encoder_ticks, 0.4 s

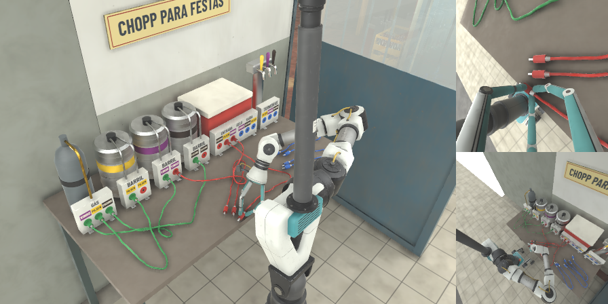R joints 106 76 -121 127 -74 52 -57, 348 -135 818, -5 52 -85, 8 -85 -52, 15, tips 0 -19 198, 8 4 198, -12 6 198. Torso joints 265. Base. Camera -387 685 1973, 56 -56 -61, -70 -71 1
3255,2917,676,3498,1201,2635,1404,15,0,-19,198,8,4,198,-12,6,198,265,0,0,2048

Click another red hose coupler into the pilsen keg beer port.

3355,2785,727,3516,1168,2609,1770,0,0,-14,197,-4,-1,194,0,0,194,268,0,0,2048
